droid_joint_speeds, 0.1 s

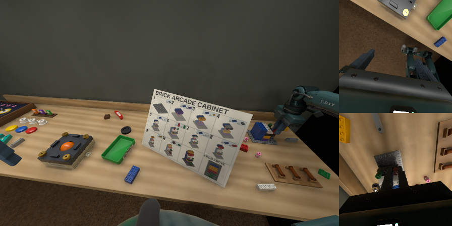R joints 95 69 -109 54 -80 79 -89, 458 -613 934, 0 0 -100, -96 29 0, 14. L joints 144 88 -120 120 104 -109 33, 321 399 1102, 1 -1 -100, 0 -100 1, 110. Torso joints 413. Base. Camera 116 -12 1356, 80 -11 -59, -14 -99 0

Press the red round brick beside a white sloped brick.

[-0.02, -0.01, 0.00, -0.01, 0.01, -0.02, -0.01, 0.73, 0.00, 0.00, 0.00, 0.00, 0.00, 0.00, 0.00, 0.00, 0.000, 0.000, 0.000, 0.00]
